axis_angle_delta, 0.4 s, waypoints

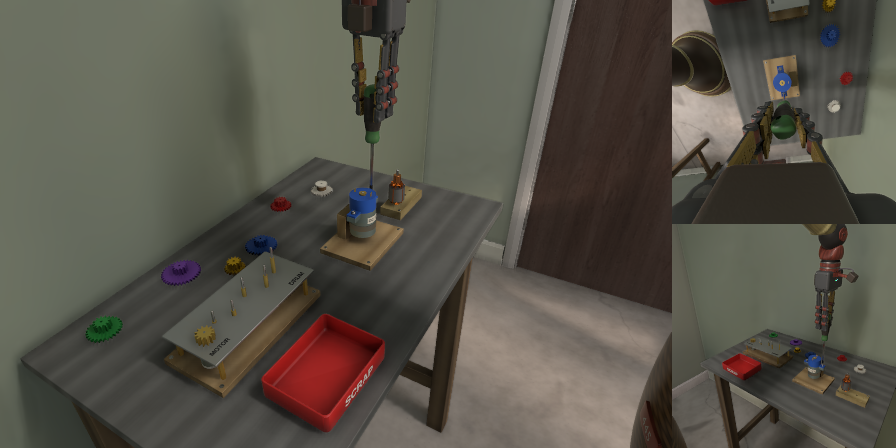R 618 -359 270, 0 0 -100, 93 -36 0, 32. Camera 440 419 550, 26 -80 -55, -96 -29 -3

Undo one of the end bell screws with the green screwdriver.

position: 0.2 0.0 -0.5; rotation: 0.00 0.00 -1.00 28.1; gripper: 0.0
